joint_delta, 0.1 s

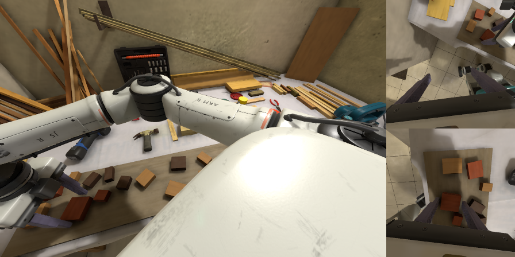R joints 89 -7 -92 69 -91 88 30, 446 104 38, 0 0 -100, 72 -69 0, 72. L joints 117 74 -85 120 113 -112 51, 330 330 225, 0 0 -100, 0 -100 0, 128. Torso joints 361. Base. Camera 125 -59 462, 48 -51 -71, -73 -68 0

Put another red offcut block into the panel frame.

R500500500500500500500477 B500500500
